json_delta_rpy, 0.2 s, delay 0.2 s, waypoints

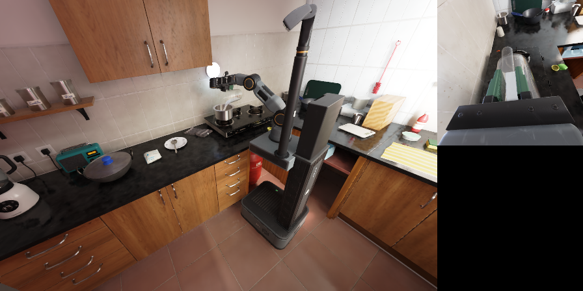R 616 -39 1251, -4 -94 -33, -100 5 -1, 22. Base. Camera -432 925 1583, 67 -50 -55, -63 -77 -7

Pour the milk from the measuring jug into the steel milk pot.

{"arm": {"position": {"x": 1.0, "y": 19.5, "z": 4.7}, "rotation": {"roll": -7.3, "pitch": 0.6, "yaw": 0.0}, "grip": 0.00}}
